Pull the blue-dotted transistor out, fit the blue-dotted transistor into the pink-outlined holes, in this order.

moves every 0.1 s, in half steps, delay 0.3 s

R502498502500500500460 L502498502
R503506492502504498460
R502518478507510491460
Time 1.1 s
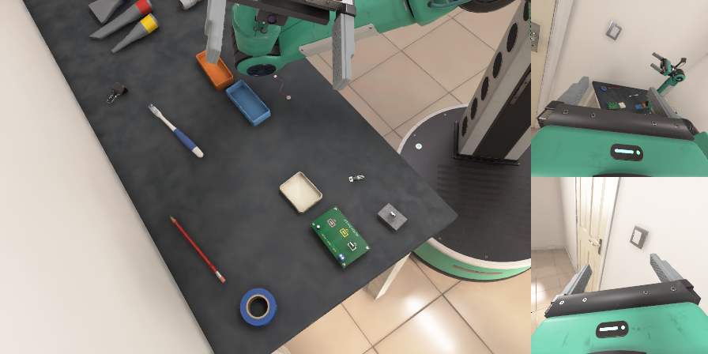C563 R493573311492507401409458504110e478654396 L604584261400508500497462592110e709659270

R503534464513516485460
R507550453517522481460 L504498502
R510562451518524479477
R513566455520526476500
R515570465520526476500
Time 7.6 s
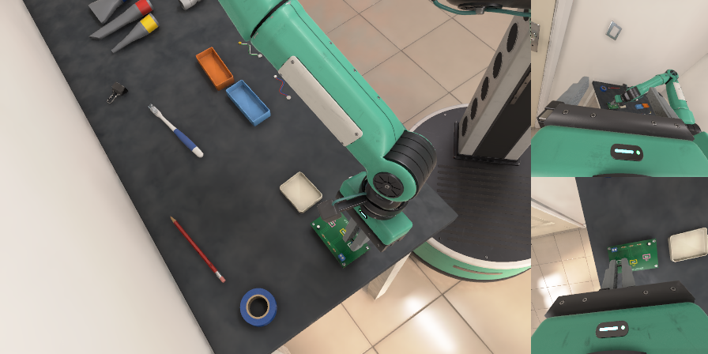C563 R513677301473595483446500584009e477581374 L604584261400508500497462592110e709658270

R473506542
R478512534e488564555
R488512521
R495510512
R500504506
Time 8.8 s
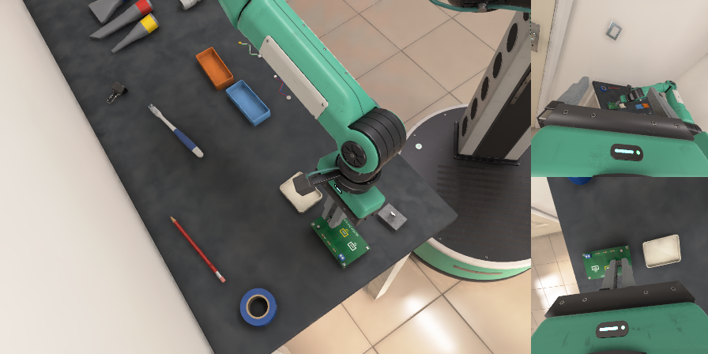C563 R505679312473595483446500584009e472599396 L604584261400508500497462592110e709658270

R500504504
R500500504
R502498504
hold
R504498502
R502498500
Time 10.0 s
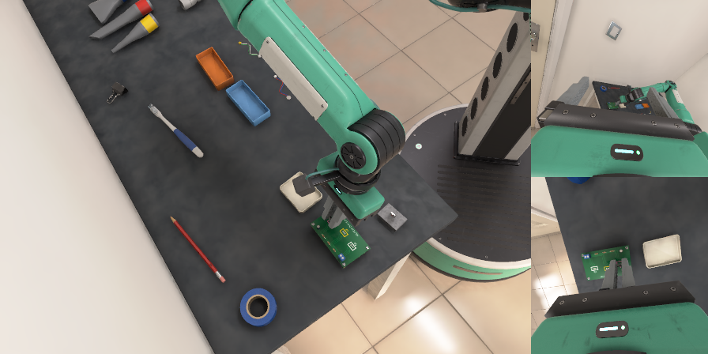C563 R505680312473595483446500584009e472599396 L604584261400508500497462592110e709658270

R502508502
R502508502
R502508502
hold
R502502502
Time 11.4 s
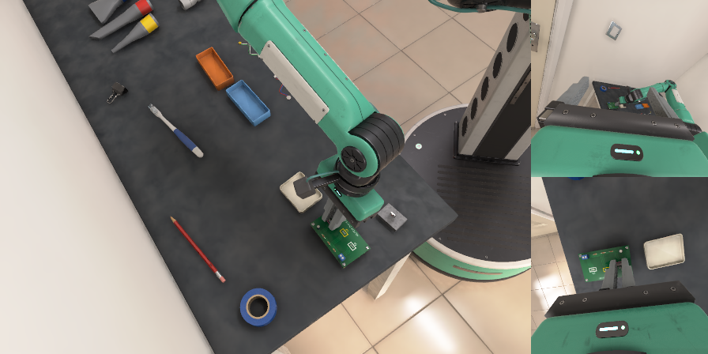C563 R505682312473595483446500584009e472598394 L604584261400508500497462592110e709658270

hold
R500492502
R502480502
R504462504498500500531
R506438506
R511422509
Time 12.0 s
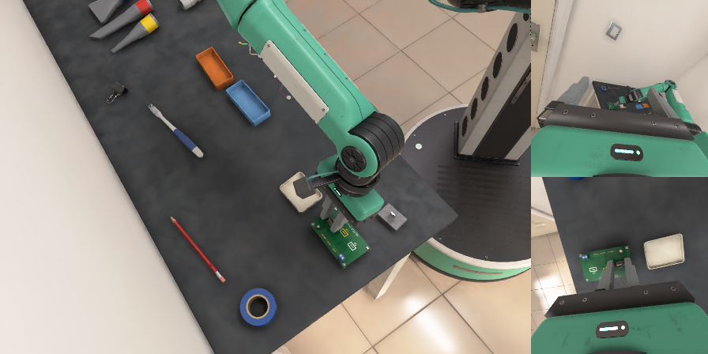C563 R505681312473595483446500584019e472598395 L604584261400508500497462592110e709658270

R519416513
R523424516
R525440518
R523460518
R513480511
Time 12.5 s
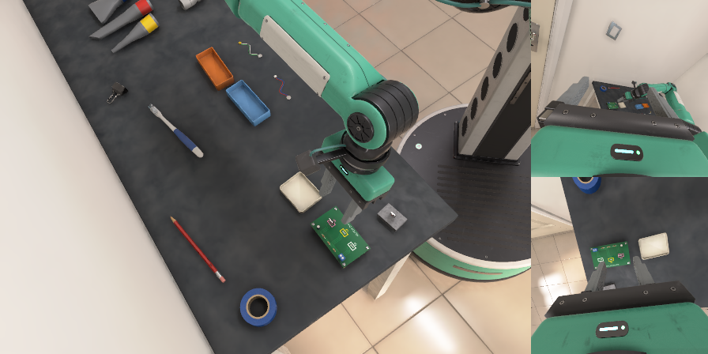C563 R508663314473595482446501584050e472601401 L604584261400508500497462592110e709658270

hold
hold
R502498502
hold
hold
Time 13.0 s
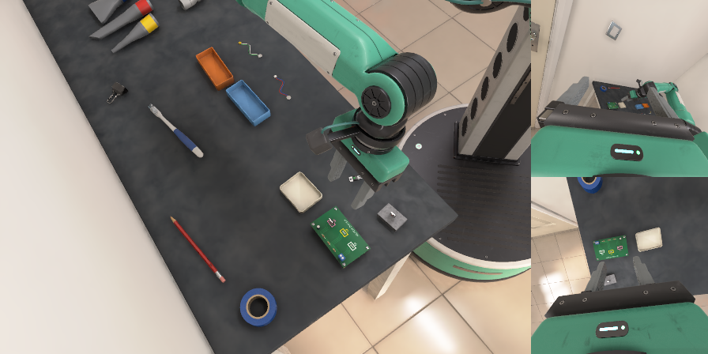C563 R511658316473595482446501584050e472600402 L604584261400508500497462592110e709658270

hold
hold
hold
hold
hold
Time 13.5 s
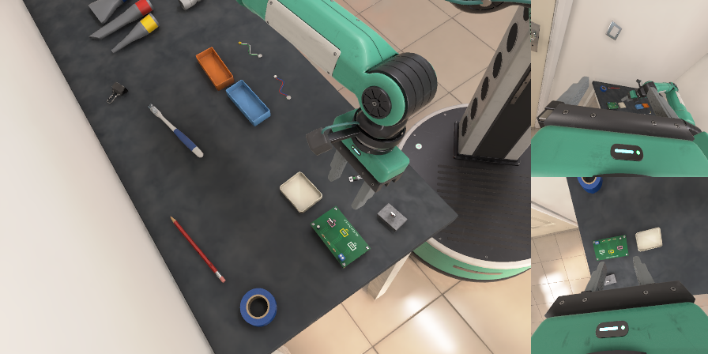C563 R511657316473595482446501584050e472600402 L604584261400508500497462592110e709658270

hold
hold
hold
hold
hold
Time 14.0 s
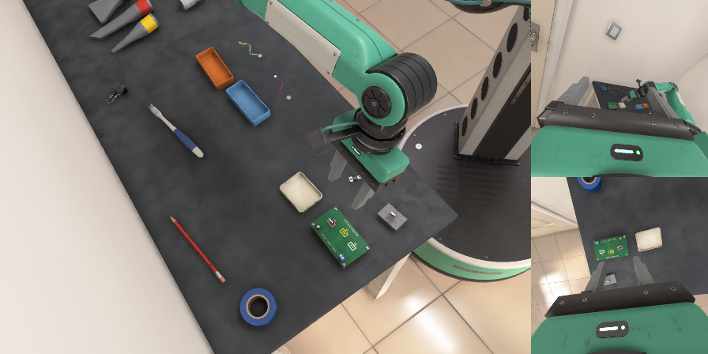C563 R511657316473595482446501584050e472600402 L604584261400508500497462592110e709658270

done
